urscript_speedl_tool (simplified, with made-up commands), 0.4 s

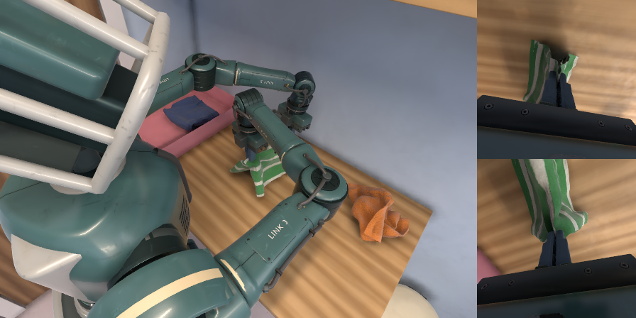R 48 577 564, 8 100 6, 61 0 -79, 2. L 179 594 666, -9 99 -5, 61 1 -79, 4. Base. Camera 1475, 1 72 69, 100 -2 0

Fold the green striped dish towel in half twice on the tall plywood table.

right: speedl(in_tool([0.007, 0.000, -0.091, 0.01, 0.00, -0.11]), a=5)
right: rq_move(255)
left: speedl(in_tool([-0.008, -0.017, -0.091, -0.01, 0.01, -0.08]), a=5)
left: rq_move(255)
set_base([0.000, 0.000, 0.000])
